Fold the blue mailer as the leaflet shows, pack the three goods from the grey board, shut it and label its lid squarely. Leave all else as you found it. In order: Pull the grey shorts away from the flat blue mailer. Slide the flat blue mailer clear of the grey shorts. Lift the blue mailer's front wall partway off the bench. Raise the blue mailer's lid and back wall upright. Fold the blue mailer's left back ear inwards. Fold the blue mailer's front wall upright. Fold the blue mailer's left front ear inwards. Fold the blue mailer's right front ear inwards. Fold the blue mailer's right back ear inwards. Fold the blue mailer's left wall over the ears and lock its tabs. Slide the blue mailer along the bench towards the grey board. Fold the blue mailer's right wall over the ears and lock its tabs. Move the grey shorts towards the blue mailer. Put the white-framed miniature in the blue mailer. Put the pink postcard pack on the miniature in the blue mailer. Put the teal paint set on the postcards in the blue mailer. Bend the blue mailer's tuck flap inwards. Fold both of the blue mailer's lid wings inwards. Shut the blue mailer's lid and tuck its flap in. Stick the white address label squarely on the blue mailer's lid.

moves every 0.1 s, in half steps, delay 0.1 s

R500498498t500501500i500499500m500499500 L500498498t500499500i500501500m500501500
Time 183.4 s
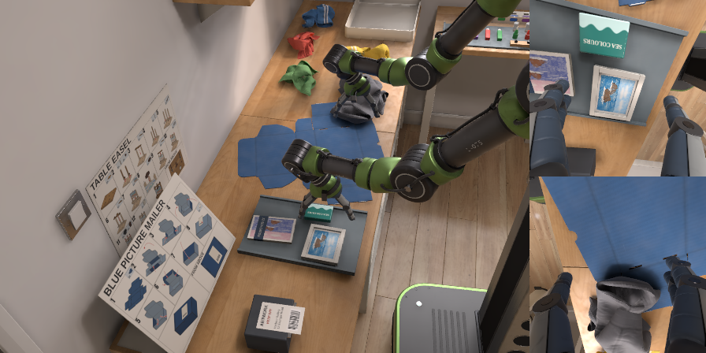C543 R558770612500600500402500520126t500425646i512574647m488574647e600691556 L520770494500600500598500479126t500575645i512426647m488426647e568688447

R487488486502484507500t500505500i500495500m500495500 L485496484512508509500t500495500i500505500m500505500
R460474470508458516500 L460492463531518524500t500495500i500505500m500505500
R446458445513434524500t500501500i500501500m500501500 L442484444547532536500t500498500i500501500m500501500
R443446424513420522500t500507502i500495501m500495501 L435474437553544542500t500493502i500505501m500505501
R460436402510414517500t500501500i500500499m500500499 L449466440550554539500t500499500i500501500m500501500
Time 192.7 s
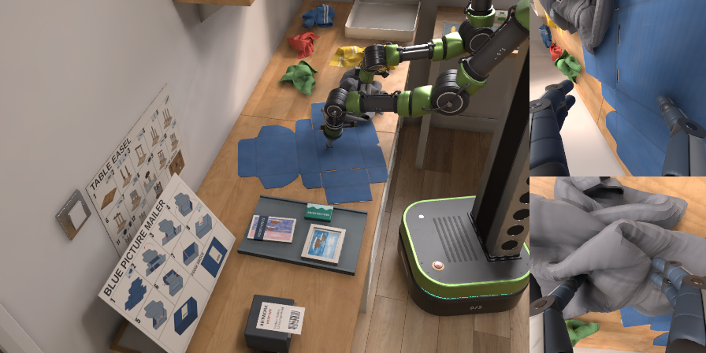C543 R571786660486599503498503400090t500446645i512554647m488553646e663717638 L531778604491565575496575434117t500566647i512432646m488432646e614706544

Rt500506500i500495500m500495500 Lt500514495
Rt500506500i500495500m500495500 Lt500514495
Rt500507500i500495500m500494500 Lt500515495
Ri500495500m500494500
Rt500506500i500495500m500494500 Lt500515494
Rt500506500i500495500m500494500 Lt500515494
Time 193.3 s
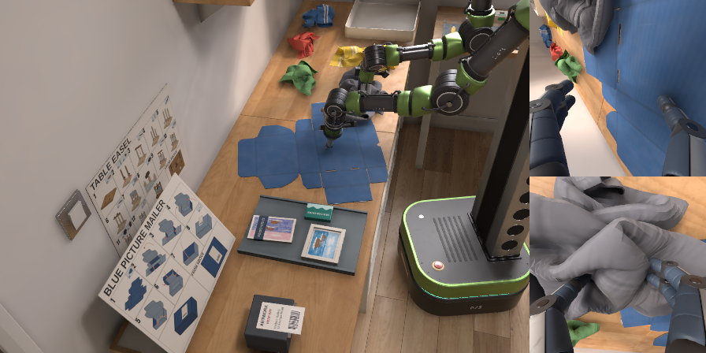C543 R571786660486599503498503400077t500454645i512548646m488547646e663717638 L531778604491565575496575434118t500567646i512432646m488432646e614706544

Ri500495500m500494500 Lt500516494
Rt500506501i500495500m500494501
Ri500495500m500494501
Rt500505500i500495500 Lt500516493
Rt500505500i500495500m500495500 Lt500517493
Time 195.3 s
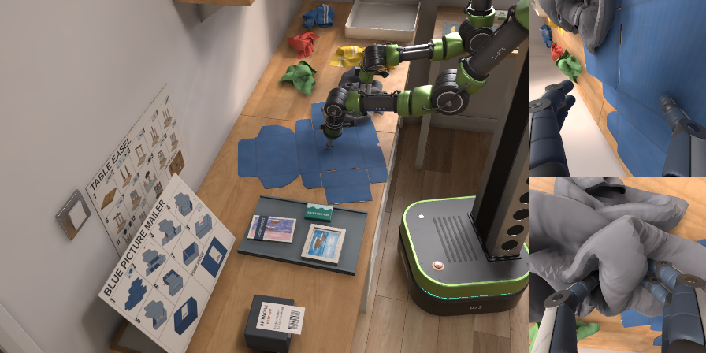C543 R571786660486599503498503400046t500473646i512541647m488531647e663717638 L531778605491565576496576435119t500569646i512432646m488432646e614706544

Rt500506500
Rt500505500m500494500 Lt500519492
Rt500506500m500494500
Rt500507500m500494500
Rt500507499m500493499
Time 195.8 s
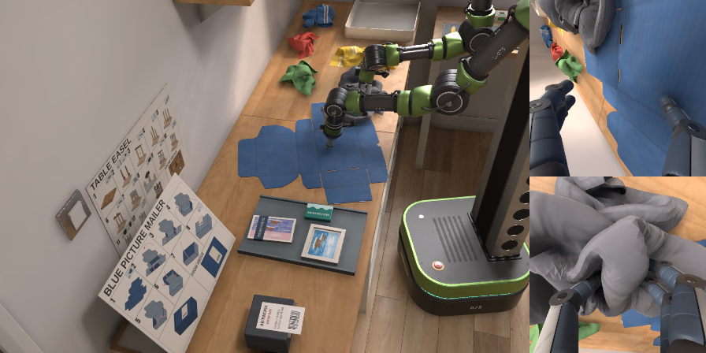C543 R571786660486599503498503400038t500479646i512541647m488527647e663717638 L531778605491565576496576435120t500569645i512432646m488432646e614706544

Rt500507499m500493499
Rt500502499m500493499
Rm500493499
Rm500493499
Rm500493499
Rm500493499
Rt500503499i500499500m500497499
Rt500510496i500493499m500492497
Rt500517493i500487498m500486495
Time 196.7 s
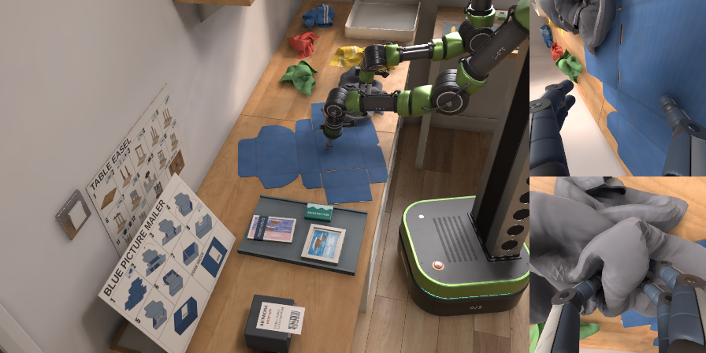C543 R571786660486599503498503400033t500482646i512541647m488521647e663717638 L531778605491565576496576435120t500569645i512432646m488432646e614706544

Rt500519491i500484498m500483494
Rt500515493i500487498
Rt500512495i500490499m500487496
Rm500486496
Rt500511496i500493499
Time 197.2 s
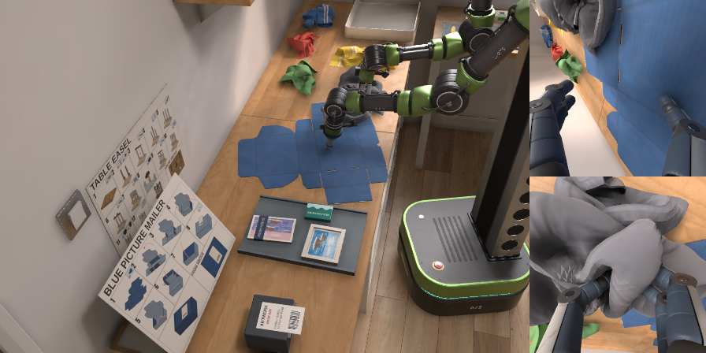C543 R571786660486599503498503400010t500495641i512527645m488515646e663717638 L531778605491565576496576435120t500569645i512432646m488432646e614706544

Rm500485495 Lt500519492
Rt500512495i500493498
R500494500i500492498m500484494 L503516495
R500474500t500512494 L503520495
R501450502t500512494 L503522495
R501430506t500512494m500483494
R501416511
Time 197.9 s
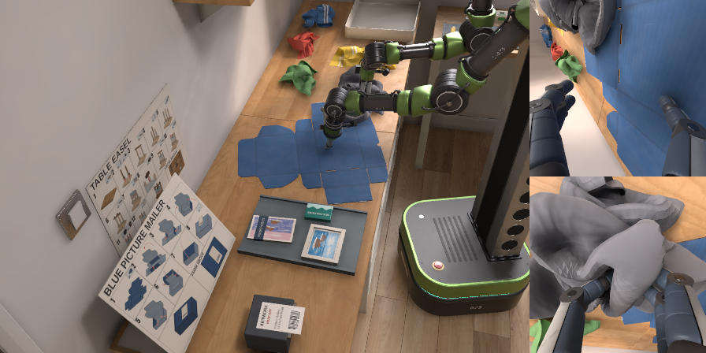C543 R571783661486599503498503400007t500496642i512524645m488515646e663717638 L531778605491565576496576435119t500568646i512432646m488432646e614706544

R499406512t500512494
R501400513i500494499
R501398513t500513494m500483494 Lt500521491
R501408511
R501438506m500482494
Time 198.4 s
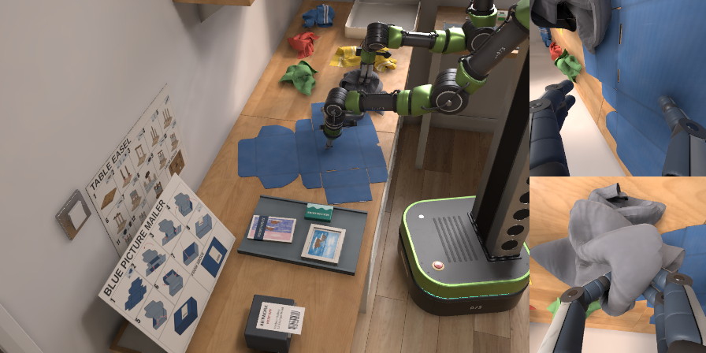C543 R572767663486599503498503400006t500496642i512524645m488515646e664717637 L531778605491565575497575434119t500568646i512432646m488432646e614705544

Rt500513493i500494498
Rt500514493i500493498m500481493
R498496500 Lt500522490
hold
L505522495
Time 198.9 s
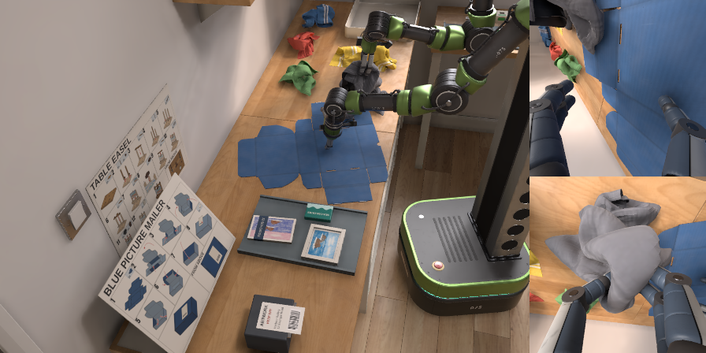C543 R572757664486599503497503400005t500496643i512523645m488515647e664717637 L531778605491565575497575434119t500568646i512432646m488432646e614705544

hold
hold
Lt500523490
hold
hold
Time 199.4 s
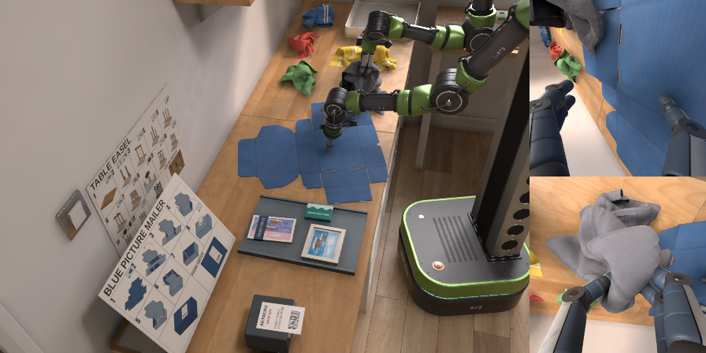C543 R572757664486599503497503400005t500496643i512523645m488515647e664717637 L531778605491565575497575434119t500568646i512432646m488432646e614705544

Lt500523489
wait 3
Lt500524489
R501500513
R505502536
R510504560 Lt500524488
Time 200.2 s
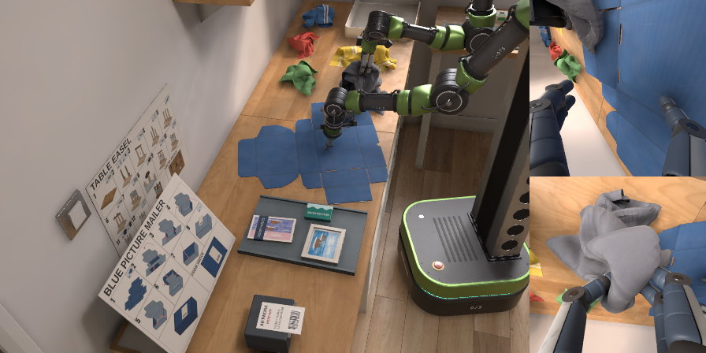C543 R572757665486599503497503400005t500496643i512523645m488515647e664717637 L531778605491565575497575434119t500568646i512432646m488432646e614705544

R513504573
R514504578
R515504580
R512502567 Lt500525489
R506502541
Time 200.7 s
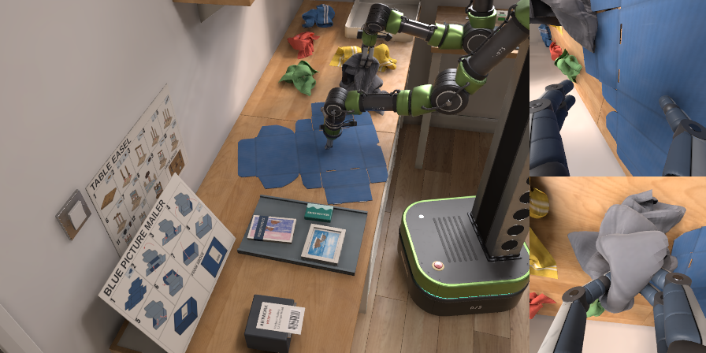C543 R575758680486599502497502400005t500496643i512523645m488515647e663717635 L531778605491565575496575434119t500569645i512432646m488432646e614705544

R502500517m500480493
hold
hold
Rt500515492i500493498
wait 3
R497500497
hold
hold
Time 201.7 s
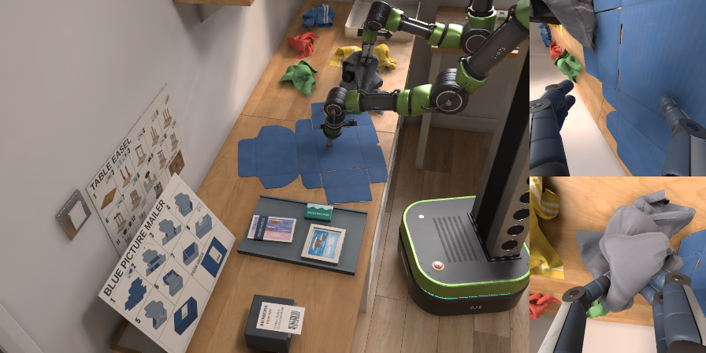C543 R576758684486599503497503400005t500496643i512522645m488515647e663717635 L531778605491565575497575434120t500569646i512432646m488432646e614705544

hold
R501496523
R503496546
R506494567 Lt500525488
R508494574
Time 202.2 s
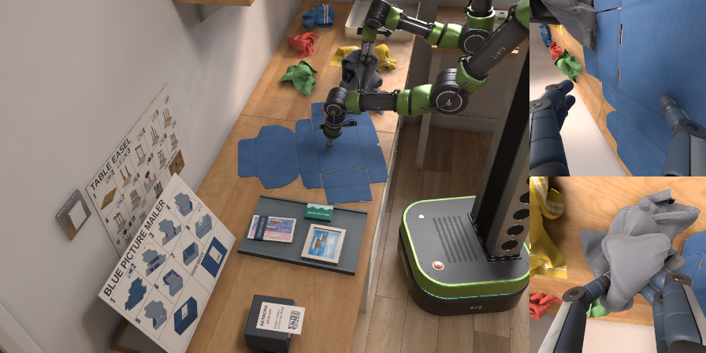C543 R576758688486599503497502400005t500496643i512522645m488515647e662717635 L531778605491565575497575434120t500569646i512432646m488432646e614705544

R508494574
R507494570
R506496551
hold
hold
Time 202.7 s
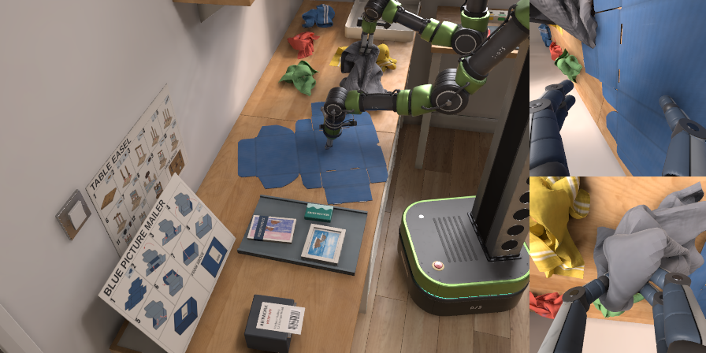C543 R578757701486599502498502400005t500496643i512522645m488515648e657717636 L531778605491565575497575434120t500569646i512432646m488432646e614705544

hold
Rt500515492m500480492
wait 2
Ri500494498
R497498495
hold
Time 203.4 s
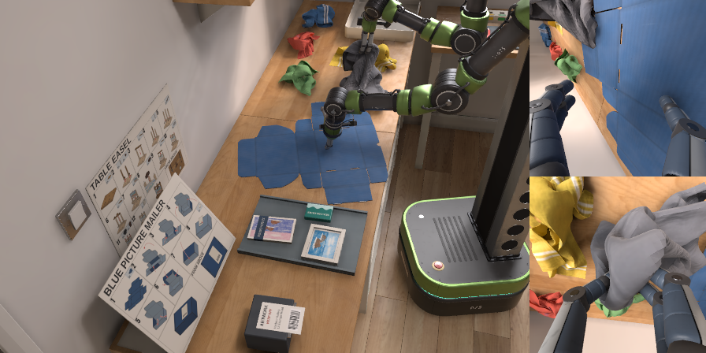C543 R578757702486599503497503400004t500497643i512521645m488515648e656717637 L531778605491565575497575434120t500569646i512432646m488432646e614705544

Lt500524487
R497500497
hold
hold
hold
R501470506501498502500 Lt500524489
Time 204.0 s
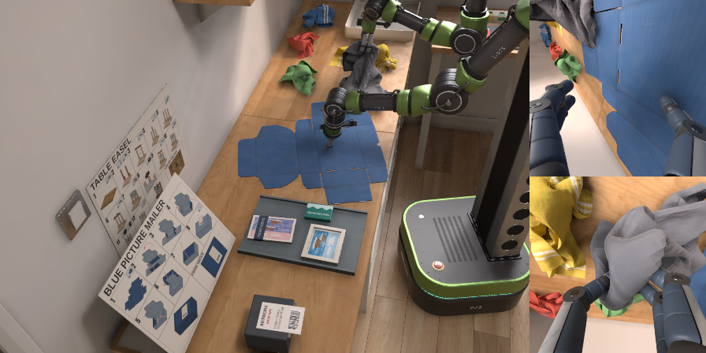C543 R578757702486599503497503400004t500497643i512521645m488515648e656717637 L531778605491565575497575434120t500569644i512432646m488432646e613705544

R503442513501494504500
R503418521502492507500
R505410522502490507500
R503408519505490505500 Lt500525490
R503406513505490505500 Lt500524490
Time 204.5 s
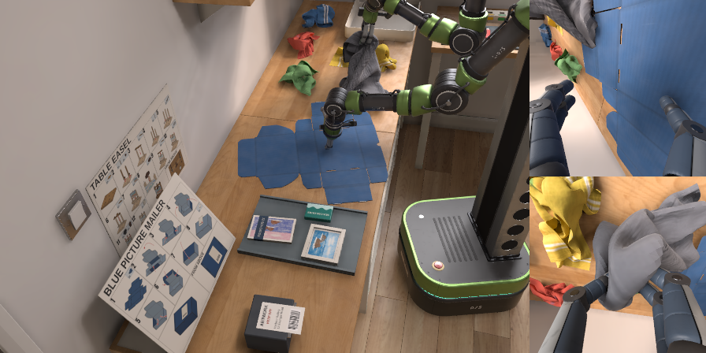C543 R578747705483598503501503400004t500497643i512521645m488515648e655717637 L531778605491565575496575434120t500569644i512432646m488432646e614705544

R501406506505490505500 Lt500523490
R500404502504490507500
R500404500502490507500
R500406500503490505500
R502432500i500491497
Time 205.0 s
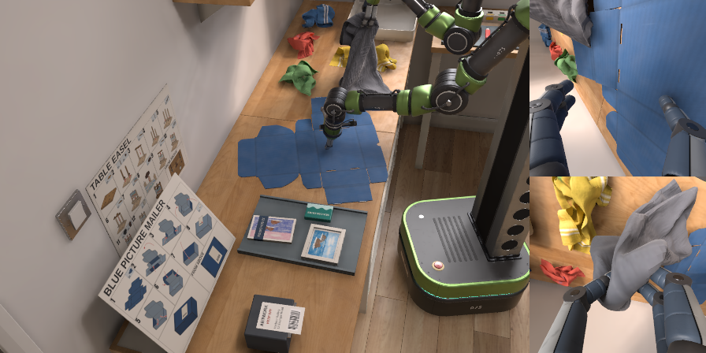C543 R579728707478597504507506400005t500497643i512524646m488515648e651717640 L531778605491565575497575434120t500569646i512432646m488432646e614705544

R502460500502496500500m500479492
R502482500
hold
Ri500490497
Rt500514492 Lt500524488
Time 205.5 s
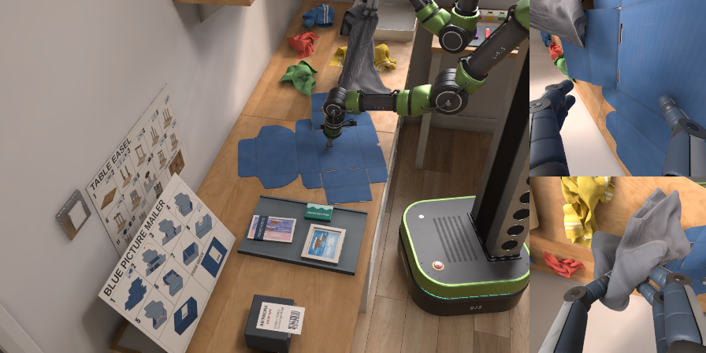C543 R579720706476597504510507401005t500498643i512525646m488516648e649717642 L531778605491566575497575434119t500568646i512432646m488432646e614705544

hold
R499492498 L505522495t500525488
R487490468504496501500
R473488434503492503500
R461486406505490503500
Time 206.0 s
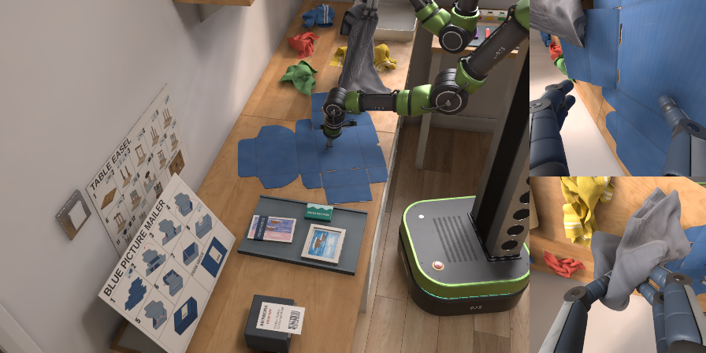C543 R578720705476597504510507401005t500498643i512525646m488516648e649717642 L531778605491566575497575434119t500568646i512432646m488432646e613705544

R457486392505488505500
R454488388505488505500
R454490386503488505500
R454482388503488505500
R456476388504488507500m500478491
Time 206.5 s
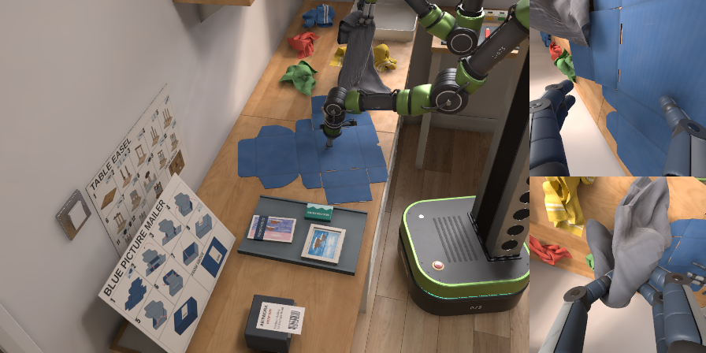C543 R570717686472596506517512402004t500498643i512522645m488516648e652717639 L531778605491566575497575434120t500569645i512432646m488432646e613705545

R455470390504486507500
R455466390506486508500
R455464390506484508500
R457462392506484508500
R462458404504486507500
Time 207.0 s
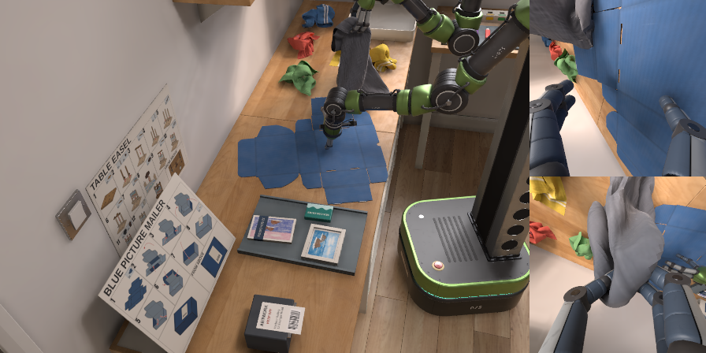C543 R561712664467594508526517405004t500498643i512522645m488515648e650717638 L531778605491566575497575434120t500569645i512432646m488432646e613705544

R465450417504486507500
R473442434504488507500
R478434449504488507500
R486436466
R491442479
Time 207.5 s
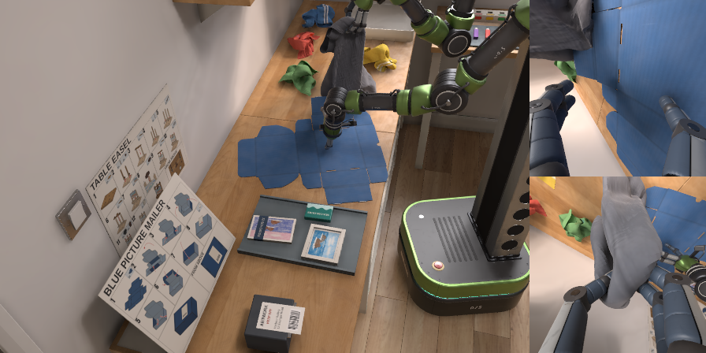C543 R554701648461592508533522408004t500498643i512522645m488515648e640716636 L531778605491566575497575434120t500569645i512432646m488432646e613705544

R495448488
R497454495500498500500
R499468498
hold
Lt500525488
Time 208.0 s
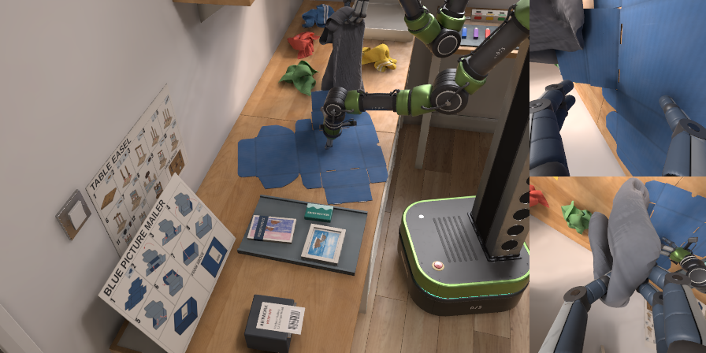C543 R553692645460591508535523409004t500498643i512522645m488515648e631714634 L531778605491566575497575434120t500569645i512432646m488432646e613705544

hold
R499496498
hold
hold
R507524498 L506502493
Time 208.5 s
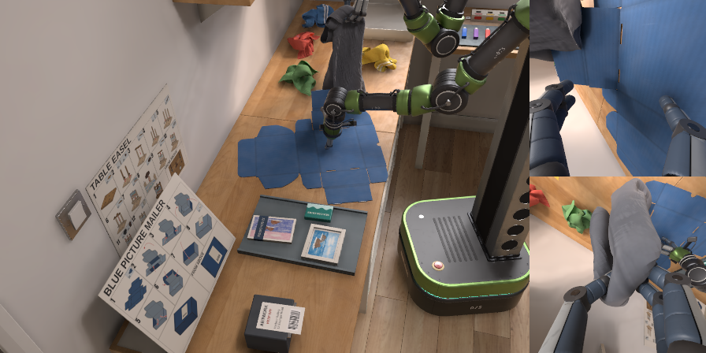C543 R553691645460591508535523409004t500498643i512522645m488515648e630714634 L531778605491566575497575434120t500569645i512432646m488432646e613705544

R515552499 L506482499
R523574499 L510466527505502505500
R527576498 L515458564506502510500t500516491
R523554498 L519454597507504514500t500504497
R516530500 L519452616507504514500t500486507
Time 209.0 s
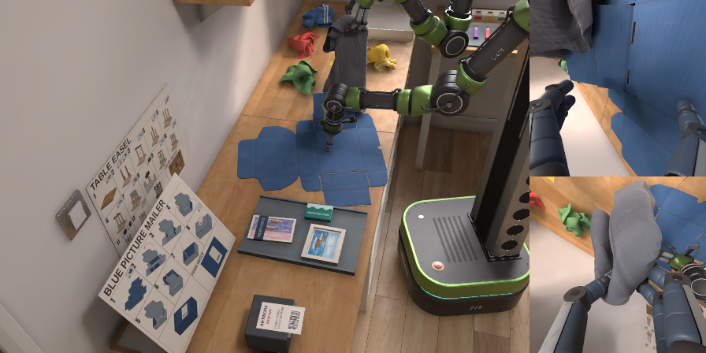C543 R555701645460591508535523409004t500498643i512522645m488515648e642717636 L531774608491565576495576435126t500592635i512432646m488432646e616707545

L519460622507504514500t500480510
L518470626507502514500t500481508
L521488625506502516500t500489504
L522504619504500516500t500495502
L519522589
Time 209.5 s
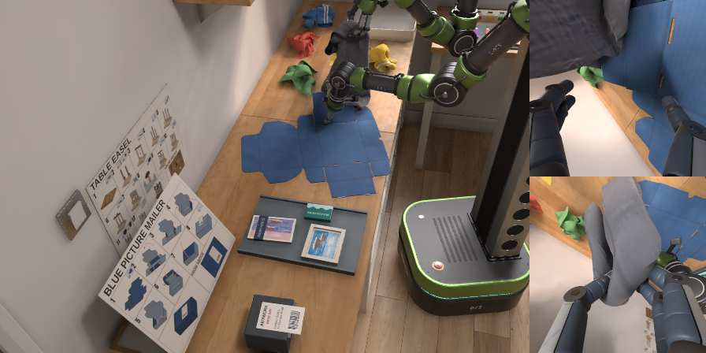C543 R557705646460591508535523409004t500498643i512522645m488515648e647717637 L535767633486560579486577438122t500571644i512432646m488432646e617705554

L513536557
L507544529501500502500
L503548513
L501544506
L501540502
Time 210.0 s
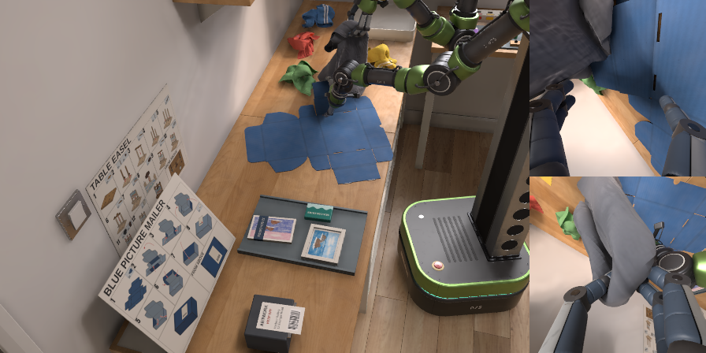C543 R557705646460591508535523409004t500498643i512522645m488515648e647717637 L537774646483558579482577439120t500569645i512432646m488432646e614700561

L502534500
L504532499
L507530498
Lt500507498
Lt500510498
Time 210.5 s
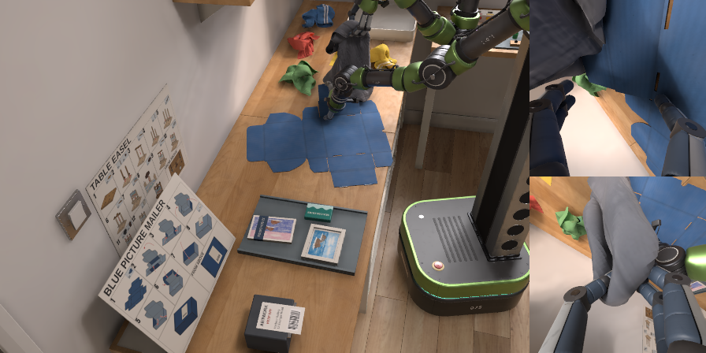C543 R558704645460591508535523409004t500498643i512522645m488515648e647717637 L536779646482559578482576438113t500562647i512432646m488432646e611697564

Lt500513497
Lt500515496
Lt500517495
Lt500519495
Lt500520494
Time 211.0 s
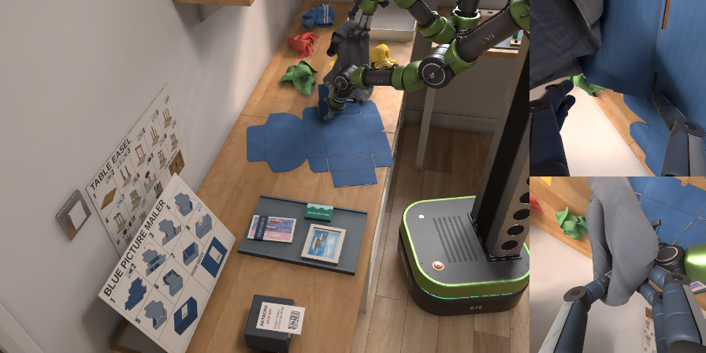C543 R557704645460591508535523409004t500498643i512522645m488515648e647717637 L536779646482561577482575437111t500561647i512432646m488432646e610696565

R499500506 Lt500521494
Lt500521493
R499500506 Lt500522492
Lt500523491
Lt500524491
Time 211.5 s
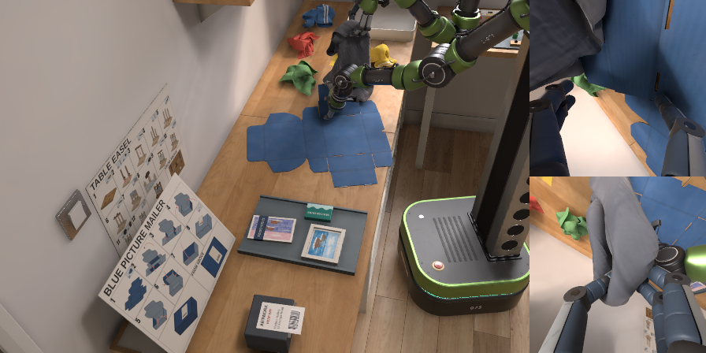C543 R558704646460591508535523409004t500498643i512522645m488515648e647717637 L536779646482561577482575437114t500563647i512432646m488432646e610696565

Lt500524490
Lt500525490
Lt500525489
R497502505 Lt500526489
R499520531499506498500 L507524496
R503538563495510495500 L507522496t500527488
R506554586494514492500 L507520496t500527488
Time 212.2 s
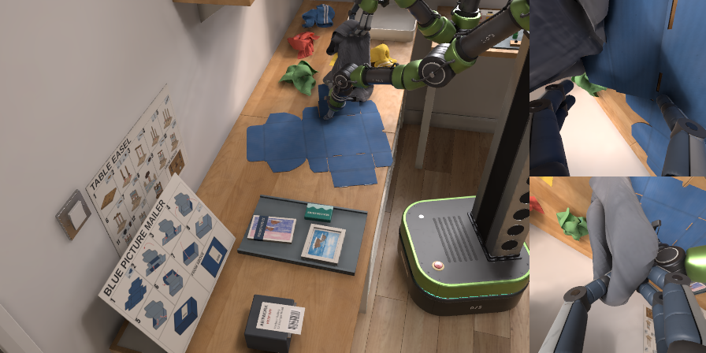C543 R558705647460591508535523409004t500498643i512522645m488515648e648717637 L536778647482560578482576437117t500566647i512432646m488432646e610696565

R507558597492514492500 L506518493t500527488
R509560597494516492500 L507516489
R509560597494516490500 L507516481t500526487
R509560595494516490500 L506518468
R509560595494516490500 L507518456
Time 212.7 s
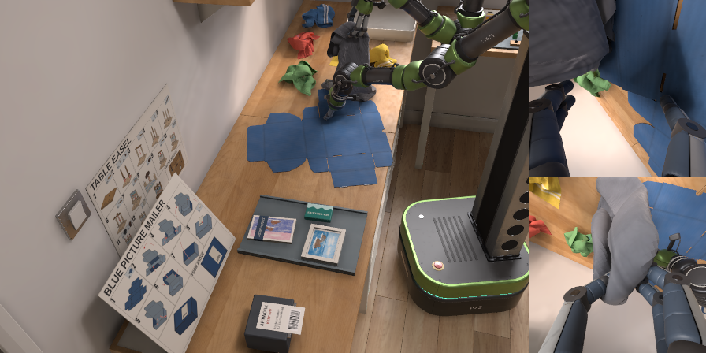C543 R560717666466594507526516405004t500498643i512522645m488515648e653717638 L537778648482559579482576438121t500570646i512432646m488432646e611697564

R509560595494514492500 L509520449t500523488
R510556591496514493500 L511520447
R509540564497510495500 L511520447
R506520534 L511520447t500522489
L510520445t500521489
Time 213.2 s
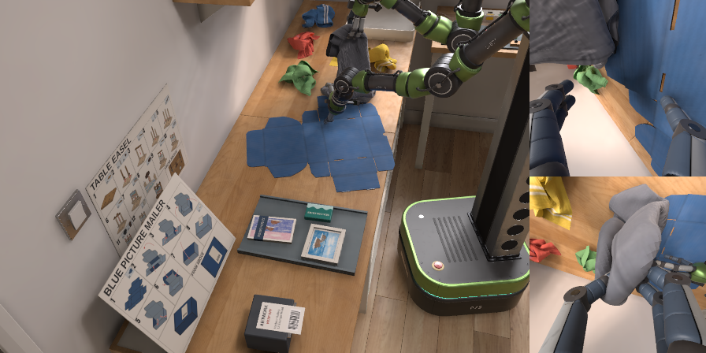C543 R562729684472596505518510402004t500498643i512522645m488515648e652717639 L536777641482558579481577439122t500571645i512432646m488432646e615702559

L511520447
R500498498 L511518457t500521490
L509518471
hold
hold
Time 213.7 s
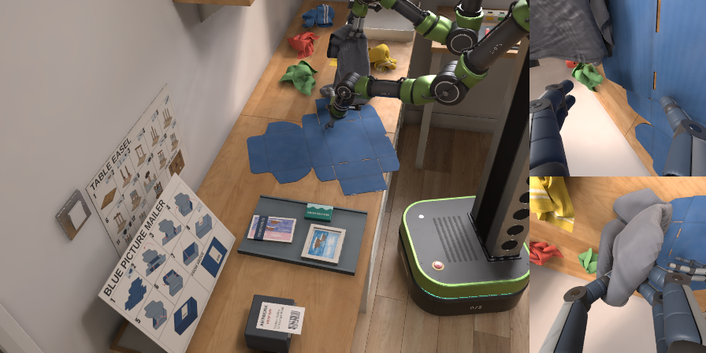C543 R562730686473596505517510402004t500498643i512522645m488515648e652717639 L536778634482558580481577440121t500570645i512432646m488432646e618705554

hold
R501498496
Lt500521491
hold
R501498494
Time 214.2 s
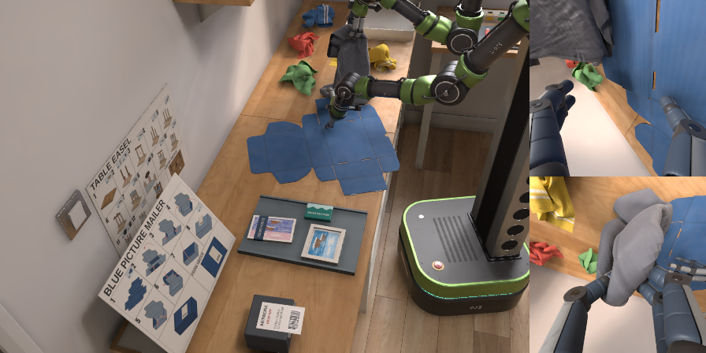C543 R562730686473596506517510402004t500498643i512522645m488515648e652717639 L536778634482558580481577440121t500570645i512432646m488432646e618705554

R502498492 Lt500521490
hold
hold
Lt500521490
hold
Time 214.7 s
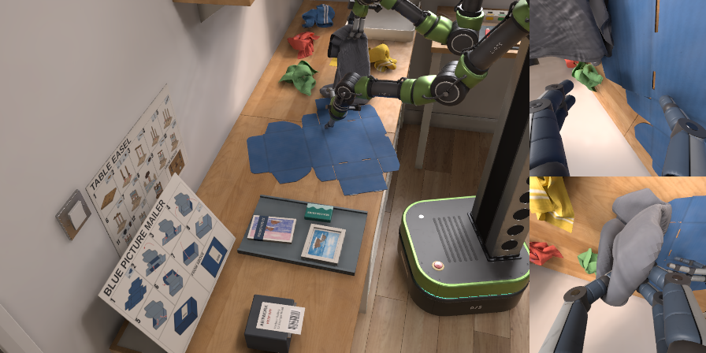C543 R562730685473596506517511402004t500498643i512522645m488515648e652717639 L536778633482558580481577439120t500569646i512432646m488432646e618705554

hold
hold
L509500488
L509482490t500521489
L510468502503494495500
L511462521508486492500t500513492
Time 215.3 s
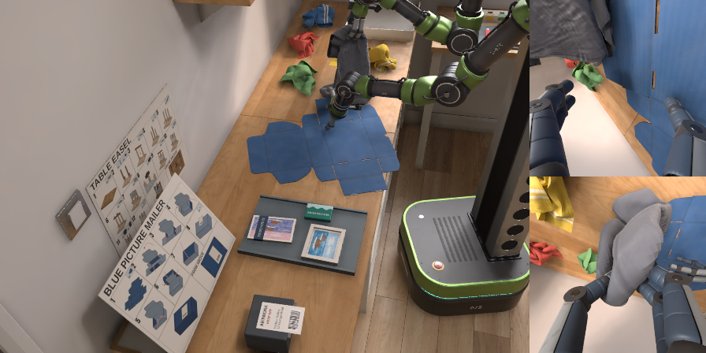C543 R562730685473596505517510402004t500498643i512522645m488515648e652717639 L537776633483559579482577439126t500580641i512432646m488432646e619706553

L511462546515474491500t500501499
L514468561517468490500t500486507
L516482570515472491500t500482509
L517494574510480492500
L517506574t500492503
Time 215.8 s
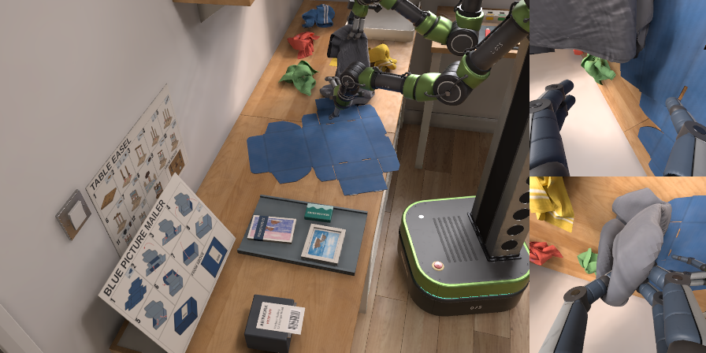C543 R562730685473596506517511402004t500498643i512522645m488515648e652717639 L539770643472553580497583444125t500574643i512432646m488432646e621706555

L518514568
L515526549
L510536525
L504538507
L502536499
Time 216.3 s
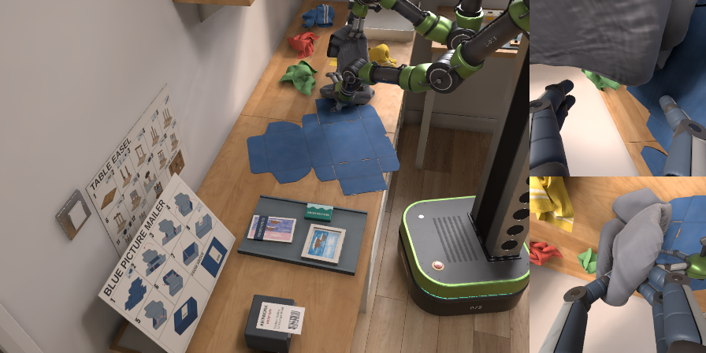C543 R562730685473596506517510402004t500498643i512522645m488515648e652717639 L541775654471552580500584445120t500569645i512432646m488432646e618701564

L503534497
L505536495500500500500t500505499
L505532495t500510498
Lt500514497
Lt500519496
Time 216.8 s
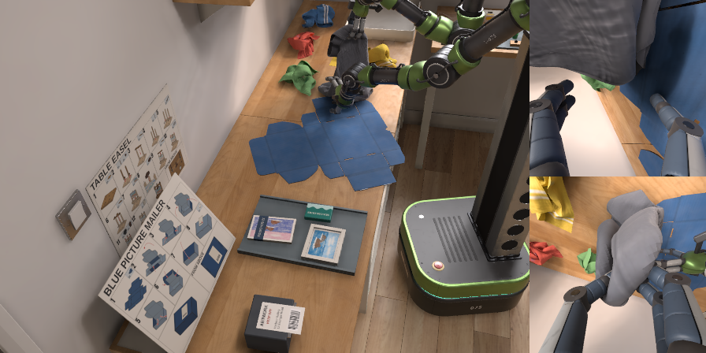C543 R562729685473596506517511402004t500498643i512522645m488515648e652717639 L541779654470553580499583445106t500555648i512432646m488432646e615698566

Lt500523494
Lt500526493
Lt500529491
Lt500531490
R499496498 Lt500533489
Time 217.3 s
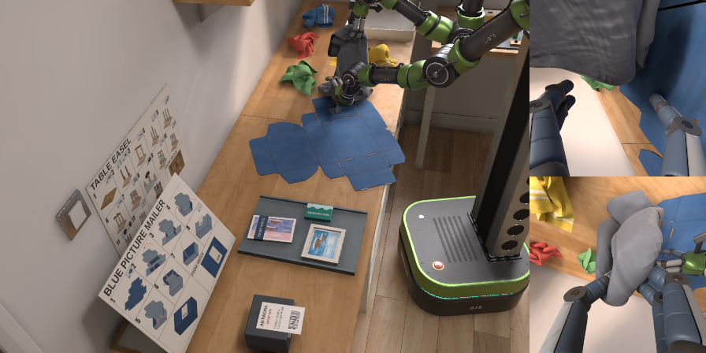C543 R562730685473596506517511402004t500498643i512522645m488515648e652717639 L541779654470553579500583444107t500556649i512432646m488432646e614698567

R492482484501498502500 Lt500534487
R483464467503494505500 Lt500535486
R477450453504490507500 Lt500536485
R474444448506488508500 Lt500536484
R474444446506488508500 Lt500536484
